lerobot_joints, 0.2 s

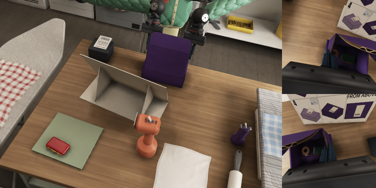R joints 103 36 -84 106 -106 92 73, 824 -91 173, 50 -5 -87, -8 -100 0, 2. L joints 133 34 -125 104 -83 57 56, 850 126 173, 49 -7 -87, -16 -99 -1, 2. Torso joints 506. Base. Camera 1940 -70 1060, -66 -2 -75, -13 99 9
{"right_j1.pos": 103.0, "right_j2.pos": 36.3, "right_j3.pos": -83.8, "right_j4.pos": 105.7, "right_j5.pos": -105.7, "right_j6.pos": 92.1, "right_j7.pos": 72.6, "right_grip.pos": 2, "left_j1.pos": 133.2, "left_j2.pos": 34.2, "left_j3.pos": -125.0, "left_j4.pos": 103.6, "left_j5.pos": -83.2, "left_j6.pos": 57.0, "left_j7.pos": 55.7, "left_grip.pos": 2, "t1.pos": 506.0, "forward.pos": 0.0, "left.pos": 0.0, "turn_left.pos": 0.0}

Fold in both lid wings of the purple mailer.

{"right_j1.pos": 103.0, "right_j2.pos": 36.4, "right_j3.pos": -85.3, "right_j4.pos": 109.6, "right_j5.pos": -112.2, "right_j6.pos": 92.3, "right_j7.pos": 80.8, "right_grip.pos": 0, "left_j1.pos": 133.1, "left_j2.pos": 35.2, "left_j3.pos": -124.8, "left_j4.pos": 108.2, "left_j5.pos": -93.1, "left_j6.pos": 56.0, "left_j7.pos": 68.8, "left_grip.pos": 0, "t1.pos": 505.6, "forward.pos": 0.0, "left.pos": 0.0, "turn_left.pos": 0.0}
